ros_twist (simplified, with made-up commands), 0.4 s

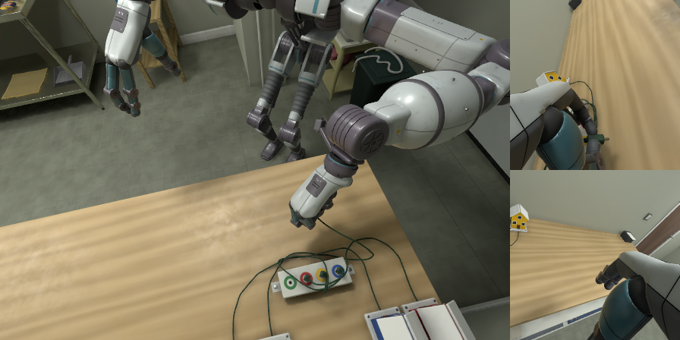R 661 26 1172, 0 0 -100, 100 0 0, 119, tips 21 -14 152, 30 130 154, 6 130 155. L 661 467 945, 0 26 -97, -94 33 9, 0, tips 24 -42 133, 27 -69 137, 9 -56 78. Base. Camera 878 494 1540, -37 -34 -87, -55 83 -9

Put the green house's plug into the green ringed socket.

right_twist: {linear: {x: 0.000, y: 0.000, z: 0.000}, angular: {x: 0.00, y: 0.00, z: 0.00}}
right_gripper: {position: 0.119}
right_thumb: {thumb_x: 0.000, thumb_y: 0.000, thumb_z: 0.000}
right_index: {index_x: 0.000, index_y: 0.000, index_z: 0.000}
right_middle: {middle_x: 0.000, middle_y: 0.000, middle_z: 0.000}
left_twist: {linear: {x: 0.184, y: -0.001, z: 0.016}, angular: {x: 0.56, y: -0.31, z: 0.29}}
left_gripper: {position: 0.000}
left_thumb: {thumb_x: 0.000, thumb_y: 0.000, thumb_z: 0.000}
left_index: {index_x: 0.000, index_y: 0.000, index_z: 0.000}
left_middle: {middle_x: 0.000, middle_y: 0.000, middle_z: 0.000}
cmd_vel: {linear: {x: 0.000, y: 0.000}, angular: {z: 0.000}}
